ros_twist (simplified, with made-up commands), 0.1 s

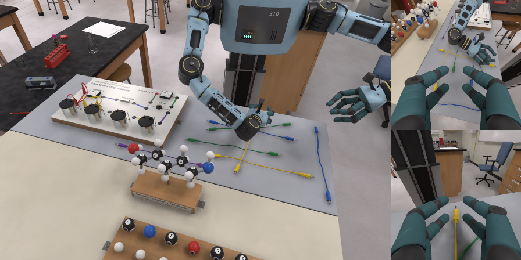R 287 47 906, -86 41 -31, 43 90 0, 23, tips 19 -20 131, 19 20 131, -19 20 131, -19 -20 131. L 478 220 1081, -3 -79 -61, -100 4 0, 23, tips 19 20 131, 19 -20 131, -19 -20 131, -19 20 131. Base. Camera 1113 -195 1585, -71 -4 -70, -7 100 2

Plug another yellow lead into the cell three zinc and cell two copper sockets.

right_twist: {linear: {x: -0.013, y: 0.005, z: -0.023}, angular: {x: -0.01, y: 0.01, z: -0.04}}
right_gripper: {position: 0.022}
right_thumb: {thumb_x: 0.000, thumb_y: 0.025, thumb_z: 0.000}
right_index: {index_x: 0.000, index_y: -0.030, index_z: 0.001}
right_middle: {middle_x: 0.000, middle_y: -0.026, middle_z: 0.000}
right_ring: {ring_x: 0.000, ring_y: 0.026, ring_z: 0.000}
left_twist: {linear: {x: 0.000, y: 0.000, z: 0.000}, angular: {x: 0.00, y: 0.00, z: 0.00}}
left_gripper: {position: 0.023}
left_thumb: {thumb_x: 0.000, thumb_y: 0.000, thumb_z: 0.000}
left_index: {index_x: 0.000, index_y: 0.000, index_z: 0.000}
left_middle: {middle_x: 0.000, middle_y: 0.000, middle_z: 0.000}
left_ring: {ring_x: 0.000, ring_y: 0.000, ring_z: 0.000}
cmd_vel: {linear: {x: 0.000, y: 0.000}, angular: {z: 0.00}}
